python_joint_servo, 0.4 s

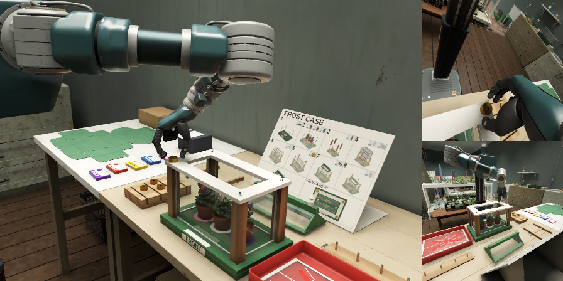R joints 88 40 -107 104 -58 65 95, 397 -41 219, 1 0 -100, -72 69 0, 36, tips 14 20 125, 24 72 125, 6 72 125, -10 41 63, -22 40 56. Torso joints 871. Base. Camera -139 -849 565, 61 73 -30, 77 -64 1
arm.servo_j([1.528, 0.695, -1.864, 1.812, -1.013, 1.128, 1.651])
arm.gripper.move(0.036)
arm.move_thumb(0.014, 0.020, 0.125)
arm.move_index(0.024, 0.072, 0.125)
arm.move_middle(0.006, 0.072, 0.125)
arm.move_ring(-0.010, 0.041, 0.063)
arm.move_little(-0.022, 0.040, 0.056)
torso.move(0.871)
base.move(0.000, 0.000, 0.000)

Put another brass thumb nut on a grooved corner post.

arm.servo_j([1.544, 0.326, -1.808, 1.588, -0.991, 1.514, 1.233])
arm.gripper.move(0.037)
arm.move_thumb(0.015, 0.020, 0.124)
arm.move_index(0.024, 0.073, 0.126)
arm.move_middle(0.006, 0.073, 0.125)
arm.move_ring(-0.010, 0.041, 0.066)
arm.move_little(-0.021, 0.040, 0.058)
